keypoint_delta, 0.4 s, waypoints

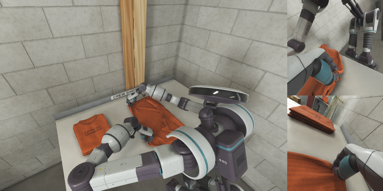R -111 968 1079, -5 100 0, -99 -5 -15, 0, tips 20 57 149, 29 67 154, 7 65 152. L 51 962 635, 4 100 1, -99 4 -13, 0, tips 23 -52 151, 30 -71 154, 6 -67 152. Base. Camera 1004, 1 61 79, 100 -2 0

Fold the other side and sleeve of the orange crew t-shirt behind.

R506486506500500500500500500t504512495i500486494m500498499 L508480504496500500504500500t501485493i499514494m500504498 B500500500
